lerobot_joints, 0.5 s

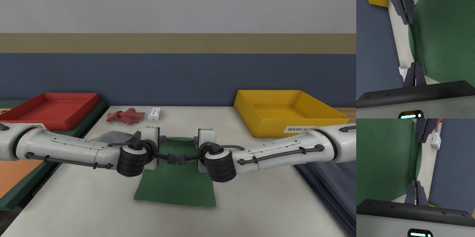R joints 90 30 -111 119 20 -77 18, 562 -80 46, 84 6 -54, 54 -4 84, 5. L joints 92 32 -112 118 19 -68 14, 571 67 45, 83 -16 -54, -54 3 -84, 4. Torso joints 283. Base. Head 0 36. Camera 158 0 448, 81 0 -58, 0 -100 0
{"right_j1.pos": 90.5, "right_j2.pos": 29.9, "right_j3.pos": -111.0, "right_j4.pos": 118.9, "right_j5.pos": 20.2, "right_j6.pos": -77.4, "right_j7.pos": 18.1, "right_grip.pos": 4, "left_j1.pos": 91.8, "left_j2.pos": 31.9, "left_j3.pos": -112.3, "left_j4.pos": 117.6, "left_j5.pos": 19.5, "left_j6.pos": -67.8, "left_j7.pos": 13.8, "left_grip.pos": 3, "t1.pos": 283.1, "forward.pos": 0.0, "left.pos": 0.0, "turn_left.pos": 0.0, "pan.pos": 0.1, "tilt.pos": 35.6}

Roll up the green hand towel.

{"right_j1.pos": 88.0, "right_j2.pos": 29.4, "right_j3.pos": -112.6, "right_j4.pos": 122.0, "right_j5.pos": 16.7, "right_j6.pos": -81.1, "right_j7.pos": 20.9, "right_grip.pos": 4, "left_j1.pos": 89.8, "left_j2.pos": 31.9, "left_j3.pos": -114.3, "left_j4.pos": 121.0, "left_j5.pos": 15.4, "left_j6.pos": -71.3, "left_j7.pos": 17.0, "left_grip.pos": 1, "t1.pos": 284.5, "forward.pos": 0.1, "left.pos": 0.0, "turn_left.pos": 0.0, "pan.pos": 0.0, "tilt.pos": 35.6}
